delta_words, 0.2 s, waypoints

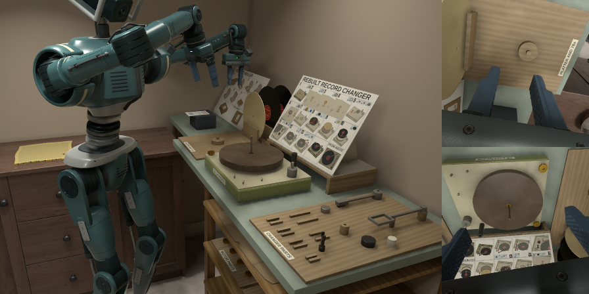R -48 216 1221, 23 96 14, -54 1 84, 110. L 63 286 1580, -3 100 -2, -93 -4 -36, 36. Base. Camera 583, 0 35 94, 100 -1 0

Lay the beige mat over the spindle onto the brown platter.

R down 1 L right 93 down 22 away 74 tipaway 0 close 1 B500500500
